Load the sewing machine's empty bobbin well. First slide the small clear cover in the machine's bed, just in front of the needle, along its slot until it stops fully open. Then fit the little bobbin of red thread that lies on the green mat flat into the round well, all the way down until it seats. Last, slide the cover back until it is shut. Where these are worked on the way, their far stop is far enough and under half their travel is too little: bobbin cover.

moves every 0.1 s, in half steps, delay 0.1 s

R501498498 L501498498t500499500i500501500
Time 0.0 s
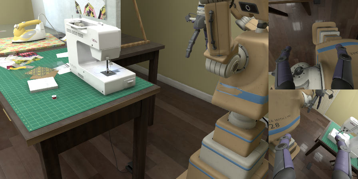C526 R598552547460541418410465527126t500426646i500574647e676552600 L570565472500600500575500567126t500575646i500426647e557501411

L494498501502500501500t500488500i500512500
L486500507505498503500t500488500i500512500
L466502519509494508500t500490500i500511500e491500511
L444504531515492514500t500493500i500511500e482502517
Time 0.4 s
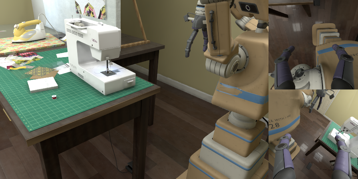C526 R598552547460541418410465527126t500426646i500574647e676552600 L567565473498600503574499567109t500563646i500437647e557501411

L428508541520492518500t500494500i500511500e477504516
L419510548523490520500t500495500i500511500e466508519
L413512549524488522500t500494500i500511500e465510518
L415512547524488522500t500493500i500511500e471510515
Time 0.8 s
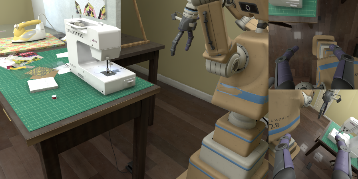C526 R598552547460541418410465527126t500426646i500574647e676551600 L550568483486598516569498572089t500556647i500450647e551502414

L415514547525488524500t500492500i500511500e471512515
L413518549525490524500t500492500i500512500
L415522547524490522500t500492500i500512500
L415526547522490524500t500492500i500512500
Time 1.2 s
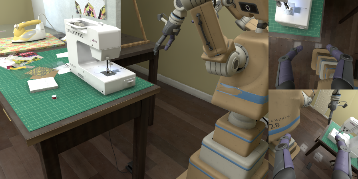C526 R598552547460541419410465527126t500426646i500574647e676552600 L531572494469590530563496577065t500546647i500464647e545505418

L417532546521490526500t500493500i500513500
L419538543521490526500t500489500i500513500e450530544
L423548538520492528500t500488500i500506500e441542547
L424554532518492528500t500487499i500506499e450538548
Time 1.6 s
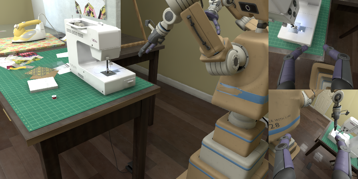C526 R598552547459541419410465527126t500426646i500574647e676552600 L512580505452578539558495581039t500534647i500479647e537509425

L428558522518494531500t500487499e455540547
L437556509520496532500t500496499i500507498e454550542
L449550493518498531500t500489496i500521492e453560532
L462542482515498531500t500497499i500504499e456558527
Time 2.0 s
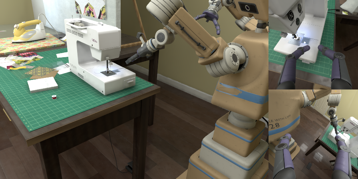C526 R598552547460541419410465527126t500426646i500574647e676552600 L496592509435560546556497583020t500522645i500485646e527518435

L475532479511500524500t500487496i500513494
L489518483507500514500t500501502i500489504
L498506489503500509500
R504498498 L501500496t500505503
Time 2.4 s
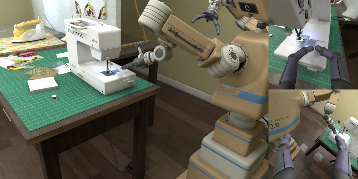C526 R597552547460542419410465527126t500426646i500574647e676552600 L491598505427547550556499583006t500514644i500491644e520527438

hold
hold
L504498498
hold
L503498499t500495500i500504500
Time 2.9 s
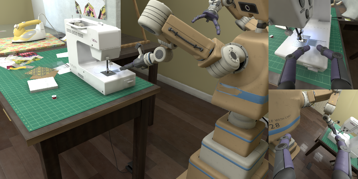C526 R598552547460541418410465527126t500426646i500574647e676552600 L491598505426546550556500583017t500518646i500483646e520528439

L495500504
L488502507502498501500t500496500i500504500
L483502508t500496498i500506498
L480502509t500490496i500515494
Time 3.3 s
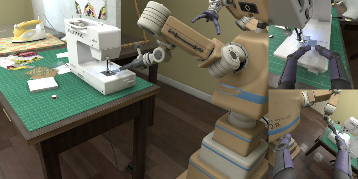C526 R598552547460541418410465527126t500426646i500574647e676552600 L489599506426545549555500583009t500513646i500487646e519529438

L479504510500498500500t500497499i500505498
L479504510t500494498i500508497
L482504510t500504502i500494503
L483506508
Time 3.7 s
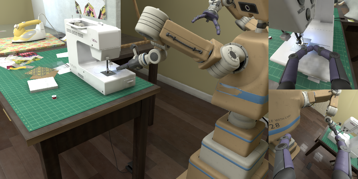C526 R598552547460541418410465527126t500426646i500574647e676552600 L484600509425545548554500584000t500508644i500494644e517533436

L487512506502498501500
L493518503i500498501
L499518502
L503520499
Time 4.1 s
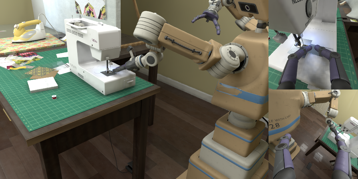C526 R598552547460541418410465527126t500426646i500574647e676552600 L480603510424544548553500585004t500511646i500490646e516536436

L504520498t500502501
L506520502i500498501
L513520506
L520520510t500504502
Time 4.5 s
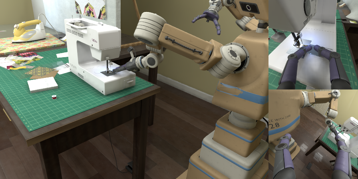C526 R598552547460541418410465527126t500426646i500574647e676552600 L480603511423542548553500585004t500510645i500489646e515537437

L526520515t500505502
L529520519t500506502e505500551
L529520519
L528520516t500507503
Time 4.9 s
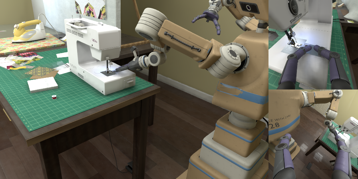C526 R598553547460541418410465527126t500426646i500574647e676551600 L485603514423542548553500585004t500509645i500488646e517535446

L526518515e505508539
L521516511t500508503e500516526
L516516508497500493500t500507503i500503501e496518514
L514516504i500507499e494516506
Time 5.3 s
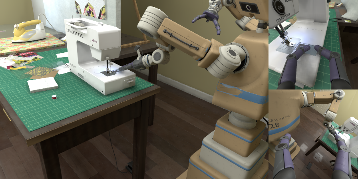C526 R598553547460541418410465527126t500426646i500574647e676552600 L489603518423542548553500585013t500512646i500482648e519535455

Lt500498499i500510497
Lt500492497i500517494
Lt500493497i500516494
Li500515495
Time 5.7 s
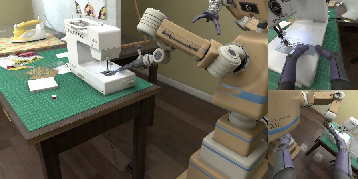C526 R598553547460541418410465527126t500426646i500574647e676552600 L489603519423543548553501585013t500511646i500481648e519536456

L508512498t500512502i500498499
L508502498t500519502i500491499
L507488490498500492500i500489498e504478476
L504466469494500487500t500513501i500490499e506460439
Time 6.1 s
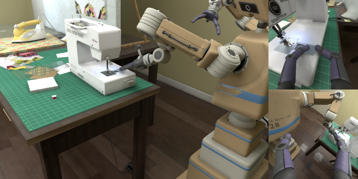C526 R598553547460541418410465527126t500426646i500574647e676552600 L490603519424544548553501585017t500515645i500481647e519535455

L502448446490500482500t500505500i500497500
L501456425485500476500t500501500i500501501
L493472412484498473500t500499500e504496373
L477484411488498475500e506518380
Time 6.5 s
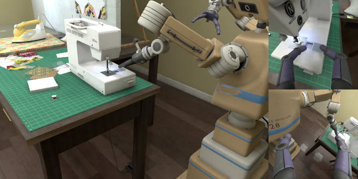C526 R598552547460541418410465527126t500426646i500574647e676552600 L490596508430557544553500585037t500527646i500473646e520528435

L462492411489498481500t500499500
L450498415494500487500
L439500422497498493500
L429506430
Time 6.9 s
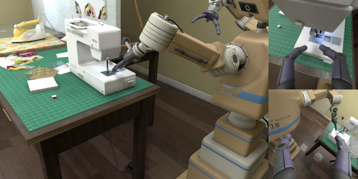C526 R598552547460541418410465527126t500426646i500574647e676552600 L482594489440570539553498585034t500526646i500475647e521537409

L424512441501496503500
L416516453503494507500
L411518461504492512500
L409520467505490515500
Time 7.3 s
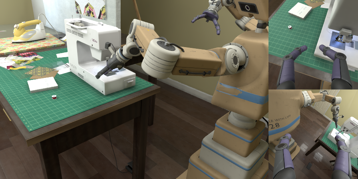C526 R597552547460541418410465527126t500426646i500574647e676552600 L464597476439569538550497586034t500526646i500475647e522552398

L410522473505488515500
L411522475505488518500
L407522478506488520500
L407522482507488519500e483496530
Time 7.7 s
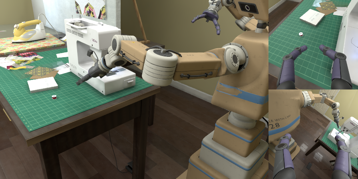C526 R597552547460542419410465527126t500426646i500574647e676552600 L443603469430562535544498590034t500526646i500475647e522556397

L409524486507490519500
L416522490505490518500
L431516493505490518500e472482565
L452512497504494512500e477488557
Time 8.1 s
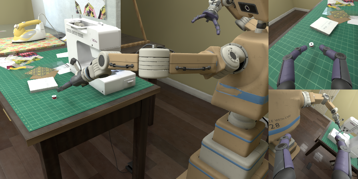C526 R597552547460542419410465527126t500426646i500574647e676552600 L423608465420551531536500593034t500526646i500475647e518555405

L476502504503498507500e487494539
L492500505502498504500e491500525
L499496502e494498517
Le496494514
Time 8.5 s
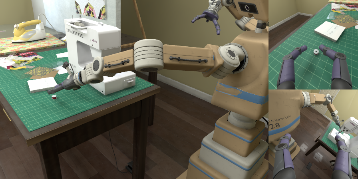C526 R598552547460542419410465527126t500426646i500574647e676552601 L415611465416546529533499594034t500526646i500475647e515553413

hold
L503496502
hold
L503498502
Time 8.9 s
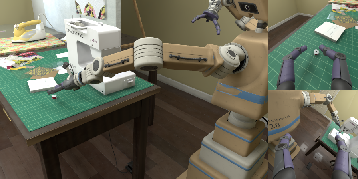C526 R598552547460542418410465527126t500426646i500574647e676552601 L414611465416545529533499595034t500526646i500475647e515552414

L502506504499500502500
L500516507
L498530513e488508540
L499540516
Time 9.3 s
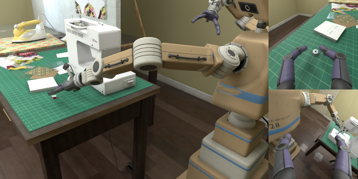C526 R598552547460542419410465527126t500426646i500574647e676552600 L414613466416545529533500595034t500526646i500475647e514553416

L501532510
L503518502
L504506498e496502517
L503500499e496500517
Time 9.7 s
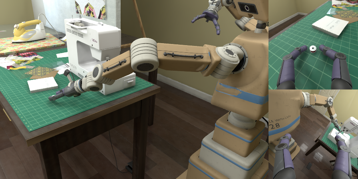C526 R597552547460542418410465527126t500426646i500574647e676552600 L413621468416545529533500595034t500526646i500475647e512556422

Le497502512
hold
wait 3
L506494499
L506492499
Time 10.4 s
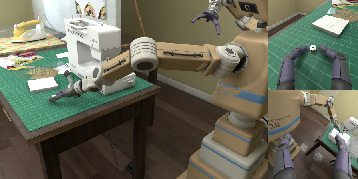C526 R597552547460542418410465527126t500426646i500574647e676552601 L413621468416545529533500594034t500526646i500475647e512555423

L506490499
hold
hold
hold
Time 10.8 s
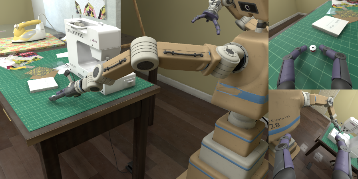C526 R597552547460542418410465527126t500426646i500574647e676552601 L414621468416545529533500594034t500526646i500475647e512555422

L501498498t500488500i500512500
L501500498t500497499i500504499
L501500498t500494498i500510497
Lt500495500i500505500
Lt500497501i500503501
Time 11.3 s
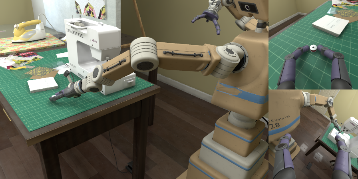C526 R597552547460542418410465527126t500426646i500574647e676552601 L413621468416545529533500595021t500519645i500482646e512555423

Lt500502501i500498501
Lt500500499i500504498
Lt500493497i500511496
Lt500490497i500514496
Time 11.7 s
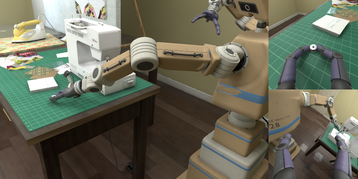C526 R597552547460542418410465527126t500426646i500574647e676552601 L413621468416545529533500594017t500518646i500484646e512555423

Li500512496
L504492501
L504484501500502500500
L510472499
